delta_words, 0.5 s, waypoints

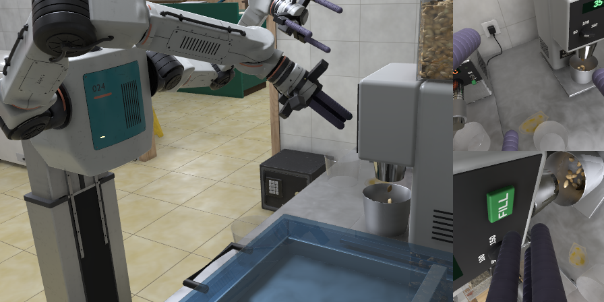R 228 342 1105, 76 65 -7, -57 61 -55, 13. L 253 203 1466, 61 33 -73, -76 -4 -65, 116. Camera 620, -2 34 94, 100 7 0

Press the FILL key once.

R left 75 up 21 away 38 tipaway 0 open 57 L left 1 tipaway 0
